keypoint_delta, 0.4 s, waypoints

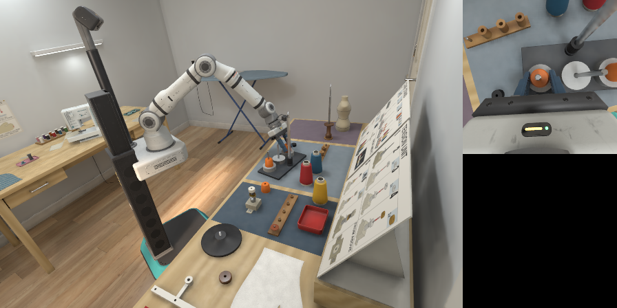R 201 637 1147, 38 85 -37, -70 0 -72, 38. Base. Camera 1493, -7 48 87, 99 15 0

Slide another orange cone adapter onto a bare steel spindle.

R500500500512499511489499489 B500500500
